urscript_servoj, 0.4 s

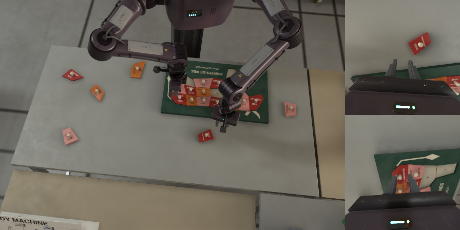R joints 95 40 -115 130 -70 -11 102, 317 -134 78, 0 1 -100, -97 24 0, 30. L joints 96 9 -119 77 -64 12 -50, 521 37 66, 0 0 -100, -48 -88 0, 30. Torso joints 744. Base. Camera 1060 -284 1345, -44 8 -90, 16 99 1
servoj([1.6604, 0.7001, -2.0055, 2.2740, -1.2291, -0.1945, 1.7729]) # right
rq_move(185) # right
servoj([1.6834, 0.1610, -2.0748, 1.3463, -1.1153, 0.2142, -0.8675]) # left
rq_move(185) # left
set_torso([0.744])
set_base([0.000, 0.000, 0.0000])

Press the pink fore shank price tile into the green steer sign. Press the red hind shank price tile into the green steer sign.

servoj([1.7800, 1.1228, -2.1286, 2.2279, -1.2191, -0.1498, 1.1523]) # right
servoj([1.6171, -0.0726, -2.0851, 1.0631, -1.1224, 0.2823, -0.8851]) # left
set_base([0.000, 0.000, -0.0005])
